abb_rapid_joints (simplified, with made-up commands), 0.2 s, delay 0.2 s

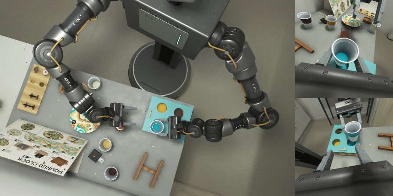R joints 95 14 -126 87 -6 38 -112, 488 51 207, -37 73 -57, 89 45 0, 64. L joints 33 58 -51 120 -36 -8 -121, 475 183 157, 38 -75 -54, -89 -45 -1, 58. Torso joints 855. Base. Camera 514 130 1344, -12 -5 -99, -48 88 1
T_ROB_R: MoveAbsJ [94.9,13.9,-126.1,86.9,-5.6,38.4,-112.1], v10, fine, tool0;
T_ROB_R: g_MoveTo 64.0;
T_ROB_L: MoveAbsJ [32.8,57.6,-50.9,119.6,-36.3,-7.9,-120.7], v10, fine, tool0;
T_ROB_L: g_MoveTo 58.1;
Set_torso [854.9];
Set_base [0.0,0.0,0.0];

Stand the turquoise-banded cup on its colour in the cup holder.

T_ROB_R: MoveAbsJ [95.0,13.9,-126.1,87.1,-5.6,38.1,-112.1], v10, fine, tool0;
T_ROB_L: MoveAbsJ [30.0,57.8,-51.7,118.4,-34.6,-5.8,-124.6], v60, fine, tool0;
T_ROB_L: g_MoveTo 56.2;
